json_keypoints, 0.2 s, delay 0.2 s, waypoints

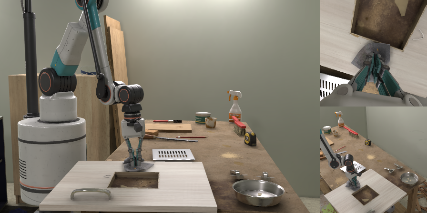R 146 -452 45, 5 -4 -100, -82 56 -7, 7. Camera -566 -1511 414, 61 78 -13, 79 -61 0
{"arm": {"points": [140.1, -446.3, 164.6, 157.2, -459.3, 45.7, 134.8, -444.0, 43.9]}}

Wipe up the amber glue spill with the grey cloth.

{"arm": {"points": [143.4, -447.0, 163.3, 160.7, -460.0, 44.5, 138.4, -444.9, 42.6]}}
